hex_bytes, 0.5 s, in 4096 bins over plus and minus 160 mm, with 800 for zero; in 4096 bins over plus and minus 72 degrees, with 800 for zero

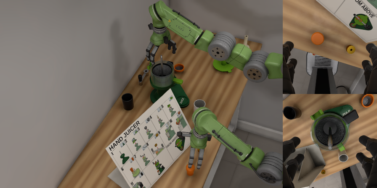R -3 1264 1404, 0 100 0, 83 0 56, 107, tips 19 -61 147, 18 61 147, -18 61 147, -18 -61 147. L 119 1427 960, -11 99 11, 10 -10 99, 126, tips 18 74 147, 18 -74 147, -18 -74 147, -18 74 147. Base. Camera 1572, -6 74 67, 100 8 0

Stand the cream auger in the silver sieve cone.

8668B493E7F27CA92858D8008A080080075080280075F80180089A8017FC7FF7FD800800800000800800800800800800800800800800800800800800800
